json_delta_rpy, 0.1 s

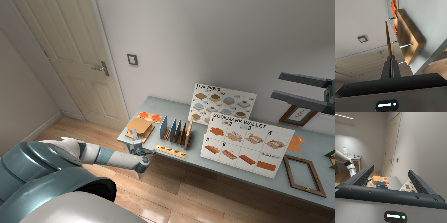R 658 -60 575, 11 99 -10, 99 -11 1, 128. L 486 546 87, 60 79 -10, -15 -2 -99, 3. Base. Camera 124 45 833, 60 39 -70, 54 -84 0

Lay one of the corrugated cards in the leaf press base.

{"left": {"position": {"x": -0.5, "y": 0.1, "z": -10.5}, "grip": 0.00}}
